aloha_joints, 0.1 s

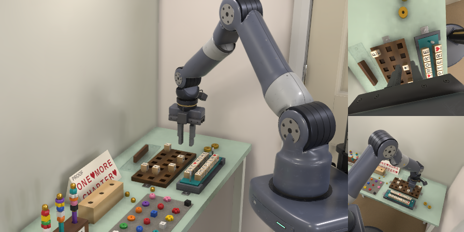R joints 80 53 78 0 49 -123, 150 -500 84, 0 0 -100, -68 73 0, 27. Torso joints 532. Base. Camera 940 1095 836, -40 -85 -35, -91 42 2
[1.391, 0.926, 1.356, 0.000, 0.861, -2.144, 0.24, 0.532, 0.000, 0.000, 0.000]

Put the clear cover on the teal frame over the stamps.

[1.332, 1.021, 1.177, 0.010, 0.941, -2.102, 0.24, 0.532, 0.000, 0.000, 0.000]
